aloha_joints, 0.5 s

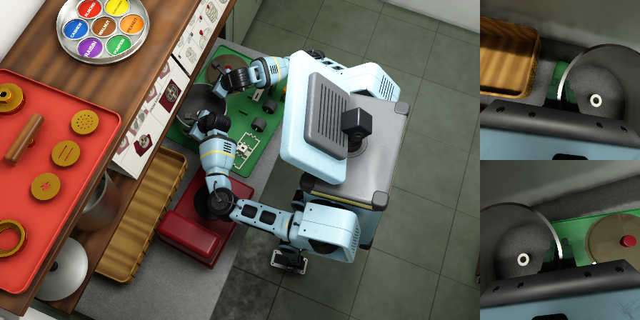R joints 51 39 -45 103 -154 78 49, 572 -258 154, 63 -4 -77, -8 -100 -1, 10. L joints 80 2 -84 73 -150 74 72, 590 -61 156, 65 -6 -76, -9 -100 0, 10. Torso joints 506. Base. Camera 180 642 1797, 10 -36 -93, -95 -33 3
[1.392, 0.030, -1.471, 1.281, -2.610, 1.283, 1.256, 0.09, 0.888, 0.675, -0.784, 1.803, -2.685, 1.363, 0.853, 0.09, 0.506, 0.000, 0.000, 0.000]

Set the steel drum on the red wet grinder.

[1.519, 0.034, -1.463, 1.576, -2.526, 1.629, 1.483, 0.00, 0.947, 0.799, -0.699, 2.035, -2.497, 1.516, 0.789, 0.00, 0.507, 0.000, 0.000, 0.000]
